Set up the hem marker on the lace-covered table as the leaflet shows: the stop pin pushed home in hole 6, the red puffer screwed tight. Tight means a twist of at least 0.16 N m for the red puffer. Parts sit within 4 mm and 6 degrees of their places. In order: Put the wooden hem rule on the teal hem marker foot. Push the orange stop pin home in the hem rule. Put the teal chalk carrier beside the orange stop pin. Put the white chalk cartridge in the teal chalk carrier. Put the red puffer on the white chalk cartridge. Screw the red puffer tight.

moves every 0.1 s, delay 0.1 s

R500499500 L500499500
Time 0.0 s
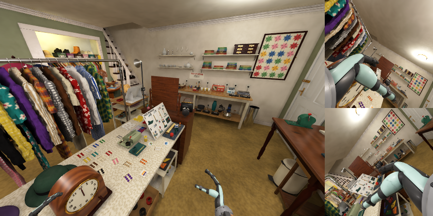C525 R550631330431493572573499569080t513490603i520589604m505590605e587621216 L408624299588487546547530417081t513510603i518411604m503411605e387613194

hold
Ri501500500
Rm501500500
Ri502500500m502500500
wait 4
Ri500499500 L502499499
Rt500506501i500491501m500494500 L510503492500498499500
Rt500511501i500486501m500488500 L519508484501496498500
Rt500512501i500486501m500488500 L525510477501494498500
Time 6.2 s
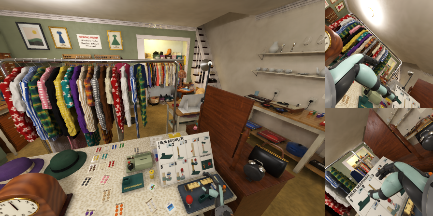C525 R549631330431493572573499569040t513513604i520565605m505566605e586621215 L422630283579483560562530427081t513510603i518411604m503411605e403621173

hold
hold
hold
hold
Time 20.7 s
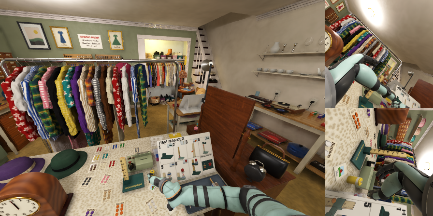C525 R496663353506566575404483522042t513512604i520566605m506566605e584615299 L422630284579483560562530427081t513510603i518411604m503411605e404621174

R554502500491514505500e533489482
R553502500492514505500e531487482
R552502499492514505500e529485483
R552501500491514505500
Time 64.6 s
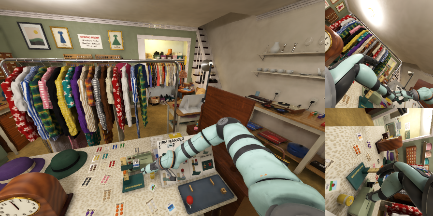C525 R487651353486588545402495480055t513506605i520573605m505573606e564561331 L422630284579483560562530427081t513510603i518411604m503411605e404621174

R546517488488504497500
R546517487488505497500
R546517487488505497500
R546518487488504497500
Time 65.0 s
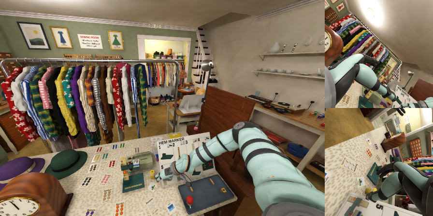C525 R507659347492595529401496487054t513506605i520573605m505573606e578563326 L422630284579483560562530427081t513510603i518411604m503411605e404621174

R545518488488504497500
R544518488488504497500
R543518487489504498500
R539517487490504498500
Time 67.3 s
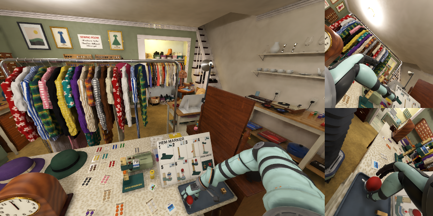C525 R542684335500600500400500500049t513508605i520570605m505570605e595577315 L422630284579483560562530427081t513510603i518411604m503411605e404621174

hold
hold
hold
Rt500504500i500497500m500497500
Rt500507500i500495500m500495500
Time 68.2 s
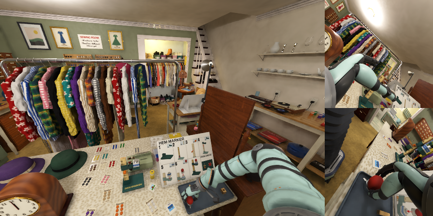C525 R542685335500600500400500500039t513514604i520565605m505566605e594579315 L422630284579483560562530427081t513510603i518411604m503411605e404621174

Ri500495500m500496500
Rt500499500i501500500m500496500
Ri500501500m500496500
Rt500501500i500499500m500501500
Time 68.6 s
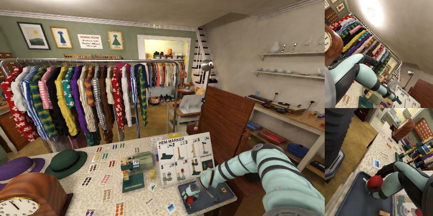C525 R542685335500600500400500500036t513514604i521563605m505562605e594579315 L422630284578483560562530427081t513510603i518411604m503411605e404621174

Rt501511498i499494499m500498499
Rt501516497i499492498m500495498
R500496499t501513498i499493499
R499484499500502500500t501514498i499492499m500493499
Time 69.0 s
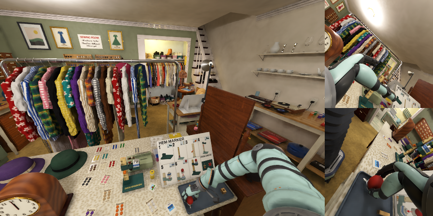C525 R542685335500600500400500500032t513517604i520562605m505562604e594579315 L422630284579483560562530427081t513510603i518411604m503411605e404621174

R496472500500504500500t501516497i499490498m500492498
R486467502500509501500t501517496
R475468505499515502500t501520495i499489497m499491497
R469470508499518501500t502523494i498488497m499490497
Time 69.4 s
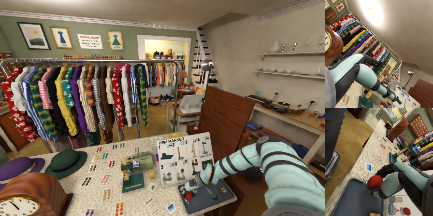C525 R537674336500600500401499511031t513517604i520561605m506561605e596571315 L422630284579483560562530427081t513510603i518411604m503411605e403621174

R467471510499518501500t502524493i498487497
R465471511499518502500m500490497
R463471512500518502500
R462471513500518501500e477482514
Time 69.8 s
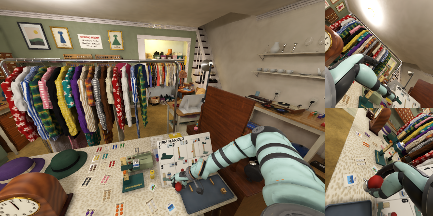C525 R521660342497600499409498541031t512517604i520561605m505561605e589561321 L422630284578483560562530427081t513510603i518411604m503411605e404621174

R462470514500518501500e471482515
R461470515500518501500e472483513
R460469516500518501500
R460471516500519500500
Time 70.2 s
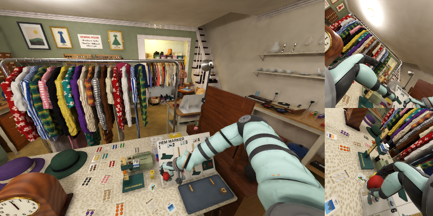C525 R506649348496600499422497562031t512518604i520561605m505561605e580555326 L422630284578483560562529427081t513510603i518411604m503411605e404621174

R459471517501519500500
R458473518501518501500
R458475519500518501500e457488506
R457478519500518501500e452489504
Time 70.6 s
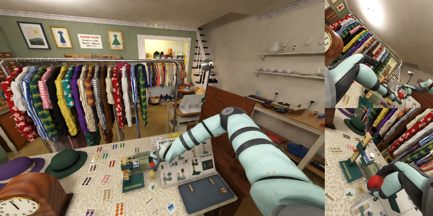C525 R485636358495600500446497584031t512518604i520561605m505561605e559548331 L422630284578483560562530427081t513510603i518411604m503411605e404621174

R457482518501517501500
R460487516501516501500
R466493514500514501500
R474496510500511501500
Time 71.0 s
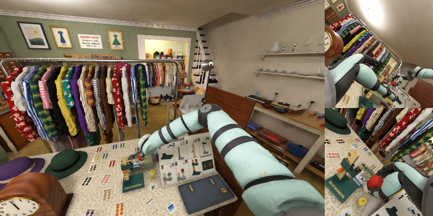C525 R470632365494600501465497594031t512518604i520561605m505561605e545547331 L422630284578483560562529427081t513510603i518411604m503411605e404621174

R483498506501508501500
R492499503
hold
hold
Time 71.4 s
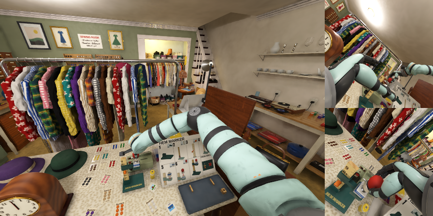C525 R463631367494600502474496597031t512518604i520561605m505561605e535549330 L422630283578483560562529427081t513510603i518411604m503411605e404621174

hold
hold
hold
R502499500
hold
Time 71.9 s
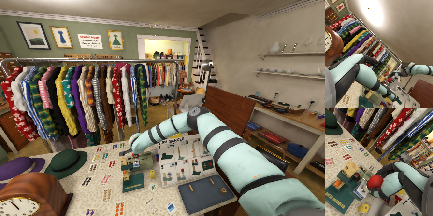C525 R463631367493600503474496597031t512518604i520561605m505561605e535549330 L422630284578483560562529427081t513510603i518411604m503411605e404621174

hold
R502498499
hold
hold
R500500499499501499500
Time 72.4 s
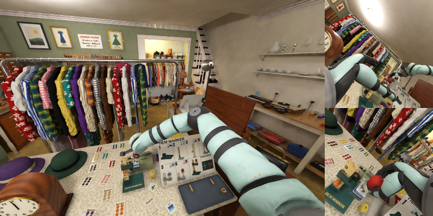C525 R463631367493600503474496596031t512518604i520561605m505561605e535549330 L422630284578483560562530427081t513510603i518411604m503411605e404621174

R500503498498502498500
R500504498
R501504499
R501504499
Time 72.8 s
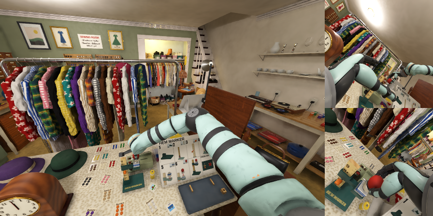C525 R463633367495600501476498597031t512518604i520561605m505561605e534550330 L422630284578483560562529427081t513510603i518411604m503411605e404621174

R501504499
R501502499
R501500499
hold
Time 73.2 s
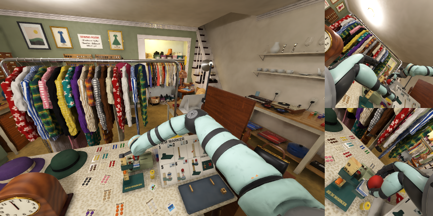C525 R463635367495600501476498597031t512518604i520561605m505561605e533552330 L422630283578483560562529427081t513510603i518411604m503411605e404621174

hold
R501499500499519500500e483498495
R501499500498539501500
R500498499498546500500
R500498499498546500500
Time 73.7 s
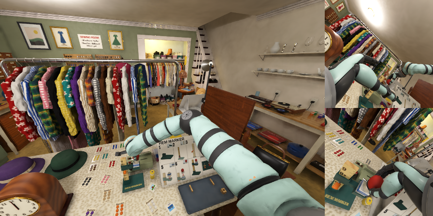C525 R463635367494600500513500599031t512518604i520561605m505561605e522553327 L422630284578483560562530427081t513510603i518411604m503411605e404621174

R501499500499546500500
R501499500499546500500
R502498499498542500500
R501498499498537500500
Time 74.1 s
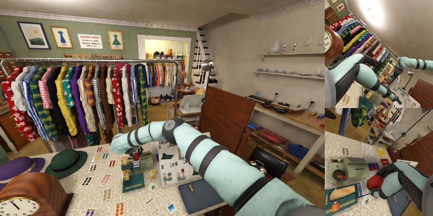C525 R463635367494600501572503569031t511518604i520561605m505561605e508561320 L422630284578483560562529427081t513510603i518411604m503411605e404621174

R501499499499529499500
R502499498500514499500
R502499498500504500500t504523493
Rt504521494i498488497m500491497
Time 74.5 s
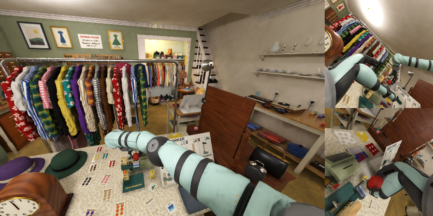C525 R463635367495600500591504541031t511518604i520561605m505561605e501569313 L423630284578483560562529427081t513510603i518411604m503411605e405621174

Rt504516496i498490498m500493498
hold
Rt501509498i499495499m500496499
Rt499501500i500499500m500499500
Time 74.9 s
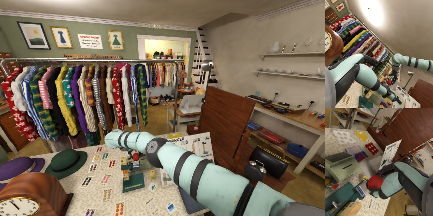C525 R463636367495600500591504541031t513517604i520561605m505561605e500570313 L422630284578483560562530427081t513510603i518411604m503411605e404621174

Rt499500500i501501500m500501500
Rt499499500i500501500m500502500
Rt500499500i500502500m500502500
Rt500498500i500503500m500503500
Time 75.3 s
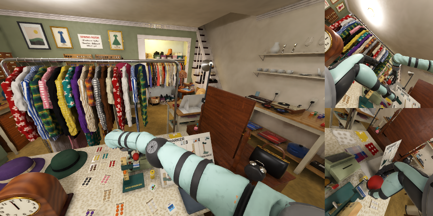C525 R463636367495600501591504541035t512515604i520563605m505563605e500570313 L422630284578483560562530427081t513510603i518411604m503411605e404621174

Rt500493500i500507500m500506500
Rt500495500i500505500m500505500
hold
Rt501499500
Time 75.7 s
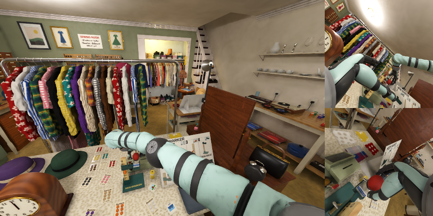C525 R463636367495600501591504541046t512510604i520569605m505568605e500570312 L422630284578483560562529427081t513510603i518411604m503411605e404621174

R502498500501493500500t501500500
R502498500502479500500
R503498499501469500500e527468524
R503498498501462500500
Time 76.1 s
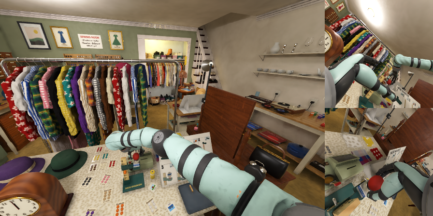C525 R463636367495600502581503559046t513510604i520569605m505569605e505564317 L423630284578483560562529427081t513510603i518411604m503411605e405621174

R502498498502454500500
R502498499502449500500
R502499499502447500500e540487517
R501499499502447500500
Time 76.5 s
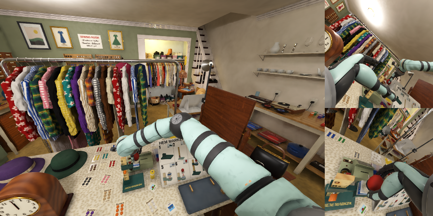C525 R463635367496600501523500597046t513510604i520569605m505569605e519553326 L422630284579483560562530427081t513510603i518411604m503411605e404621174

R501499499502447500500
R502499500502447500500e538501509
R503499500501447500500
R502498500501457501500e511494502
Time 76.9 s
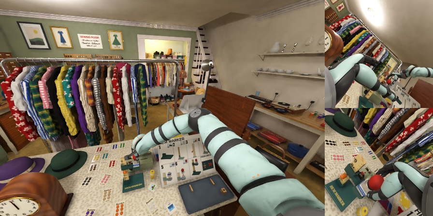C525 R463636367497600501437497578046t513510604i520569605m505569605e539551331 L422630284579483560562530427081t513510603i518411604m503411605e404621174

R501498501501478502500
hold
hold
hold
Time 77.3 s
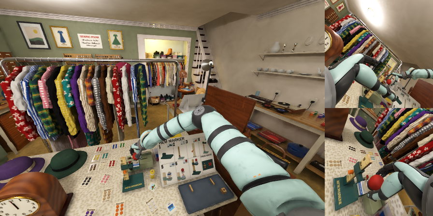C525 R463635367495600501423496564046t513510604i520569605m505569605e540549331 L422629283578483560562529427081t513510603i518411604m503411605e404621173

Rt500505500i500495500m500495500
hold
Rt500505500i500495500
Rt500504500i500495500m500495500
Rt500504500i500495500
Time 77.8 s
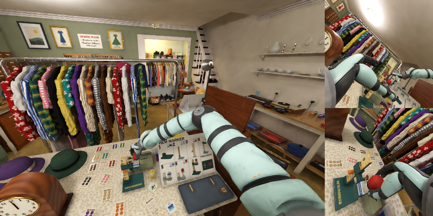C525 R463635367495600501423496564038t513514604i520565605m505564605e539549331 L422629283578483560562529427081t513510603i518411604m503411605e404621173

Rt500504500i500494500m500495500
Ri500498500m500499500
Rt501514497i499494498m500495498
Rt502523494i499490497m500491497
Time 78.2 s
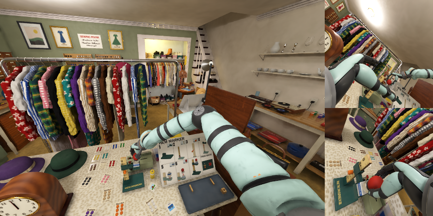C525 R463635367495600501423496564032t513516605i520561606m505561605e540549331 L422629283578483560562530427081t513510603i518411604m503411605e404621173

Rt502525492i499488497m500489496
R501499499500509500500t502526492i498486497m500487496
R501499499499529500500
R501499499498545500500t503524493e485507498
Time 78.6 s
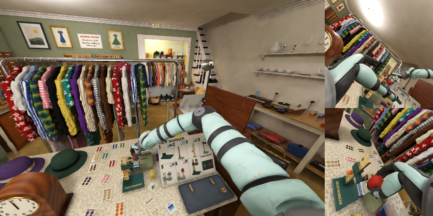C525 R463635367495600500431496573030t512518604i520561605m505561605e540550331 L422629283578483560562530427081t513510603i518411604m503411605e404621173

R500499499498550500500
R500498499498551500500e462500491
R500499499498551500500
R500499500498551500500
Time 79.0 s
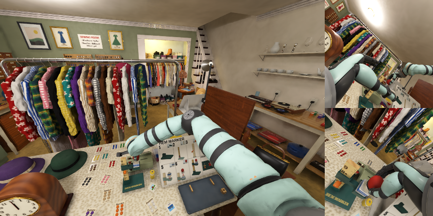C525 R463635367494600500499500600030t513518604i520561605m505561605e530552329 L422630284578483560562530427081t513510603i518411604m503411605e404621174

R501498500498551499500
R501498499498550499500
R501499499498550500500
R501499499499541500500
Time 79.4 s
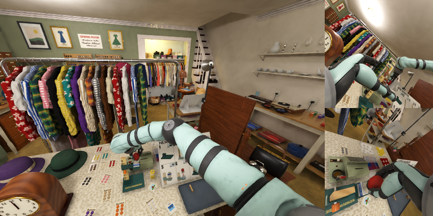C525 R463635367495600500569503573030t513518604i520561605m505561605e513557323 L422630284578483560562529427081t513510603i518411604m503411605e404621174

R501498498499521500500
hold
hold
R502499499501500500500
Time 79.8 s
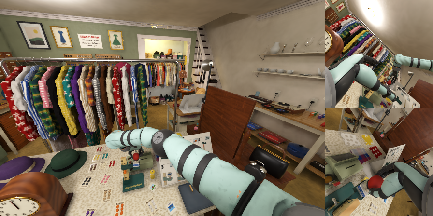C525 R463635367495600500586504550030t513518604i520561605m505561605e505565317 L423630283578483560562529427081t513510603i518411604m503411605e404621173

hold
Rt502515497i499492498m500493498
Rt500501500i500499500m500499500
Rt500499500i500501500m500501500
Rt500499500i500502500m500502500
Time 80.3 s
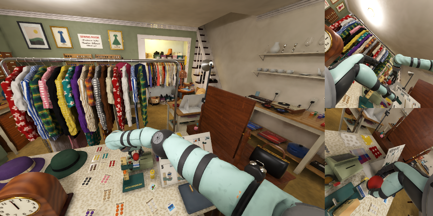C525 R463635367495600501586504550033t513515605i520562606m505562605e504565317 L422630283578483560562529427081t513510603i518411604m503411605e404621174

Rt500499500i500502500m500502500
Rt500498500i500503500m500503500
Rt500493500i500506500m500507500
Rt500494500m500505500
Rt500497500
hold
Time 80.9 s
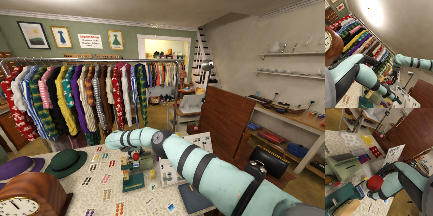C525 R463635367495600501586504550045t512510605i520568606m505568605e504565317 L422630283578483560562529427081t513510603i518411604m503411605e404621173

R502498500500490500500
R502498500502470499500
R502498500503454500500e533470522
R502499499502449500500
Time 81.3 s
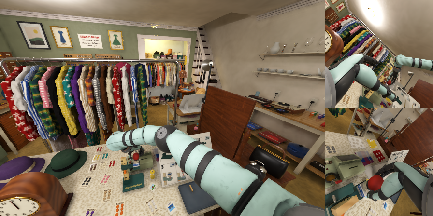C525 R463635367496600502567502574046t512510605i520569606m505569605e513556323 L423630283578483560562529427081t513510603i518411604m503411605e405621173

R502498498502448500500
R502498499502448500500
R502498499502448500500e541494513
R501499500502449500500
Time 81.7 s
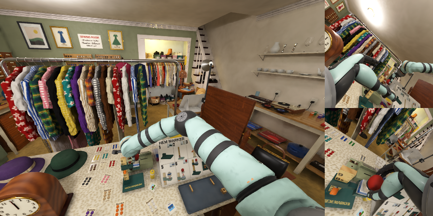C525 R463635367496600501504499600046t512510605i520569606m505569605e526552328 L422630283579483560562530427081t513510603i518411604m503411605e404621174

R501499500502449500500
R502499500501450500500e521497504
R502499500501458501500
R501497501501477502500
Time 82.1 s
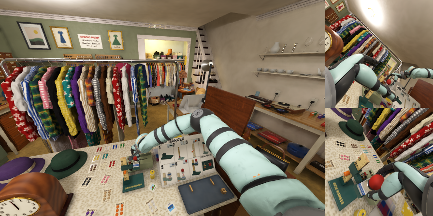C525 R463636367497600501433497574046t512510605i520569606m505569605e539551331 L422630284579483560562530427081t513510603i518411604m503411605e404621174

hold
hold
hold
Rt500505500i500496500m500496500
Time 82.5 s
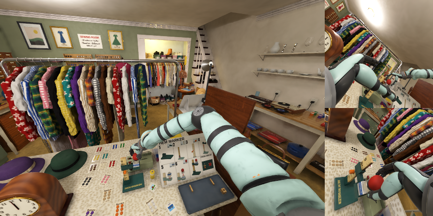C525 R463636367495600501420496559046t512510605i520569606m505569605e539549331 L422630283578483560562529427081t513510603i518411604m503411605e404621174

Rt500506500i500495500m500495500
Ri500495500m500495500
Rt500505500i500494500m500495500
Rt500504500i500494500m500495500
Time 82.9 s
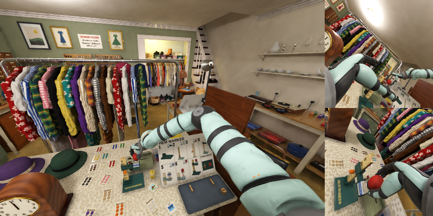C525 R463636367495600501420496560035t513515605i520563606m505563605e539549331 L422630283578483560562529427081t513510603i518411604m503411605e404621174

Rt500504500i500494500m500498500
Rt501507499i499497499m500497499
Rt501517496i499493498m500493498
Rt502526492i498489497m500489496
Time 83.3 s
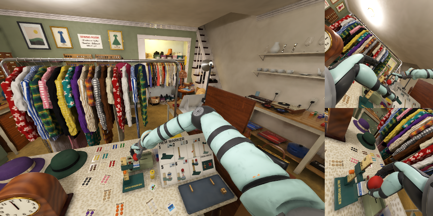C525 R463636367495600501420496560032t513517605i520561605m505561605e539549331 L422630283578483560562530427081t513510603i518411604m503411605e404621174

Ri499488497m500489496
R501499499500506500500t503526492i498485497m500487496
R501499499499523500500e500508501
R501499499498538500500
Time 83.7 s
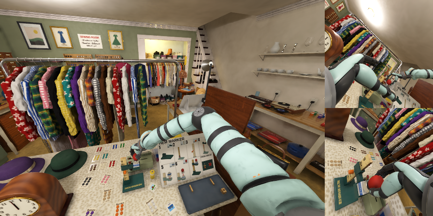C525 R463636367495600500425496566030t512518604i520561606m505561605e540550331 L422630283578483560562529427081t513510603i518411604m503411605e404621174

R501498500498545500500
R500498499499546500500e471501494
R500499499499546500500
R500499499498546500500
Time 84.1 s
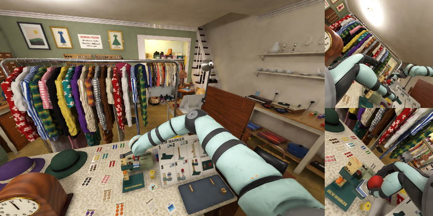C525 R463636367495600500482499598030t512518604i520561606m505561605e533552330 L422630284578483560562530427081t513510603i518411604m503411605e404621174

R500499499498547500500
R501498499498546500500
R501498499498546500500
R501499500498545499500
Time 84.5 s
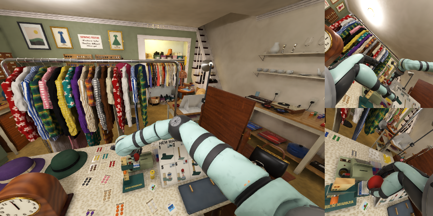C525 R463636367494600500550503587030t512518605i520561606m505561605e519556326 L422630284578483560562529427081t513510603i518411604m503411605e404621174

R501499499499539499500
R500499499499534500500
R501498499499526500500
R502499498500513500500
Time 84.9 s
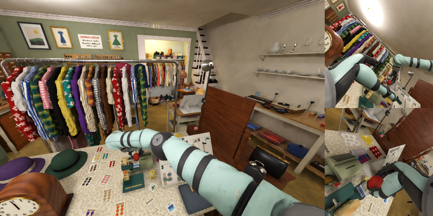C525 R463636367495600500590504543030t512518605i520561606m505561605e501570313 L422630284578483560562529427081t513510603i518411604m503411605e405621174

R502499498500504500500
hold
hold
hold
